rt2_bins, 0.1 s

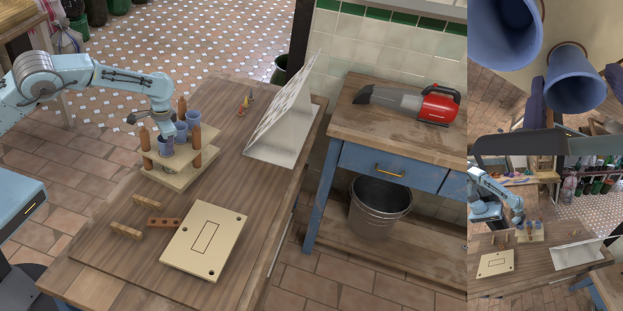R 480 459 172, -2 2 -100, 75 -67 -2, 59. Base. Camera 1038 -425 1049, -25 69 -68, 93 37 4

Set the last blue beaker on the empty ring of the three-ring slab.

0 128 128 128 128 128 128 32 128 128 128
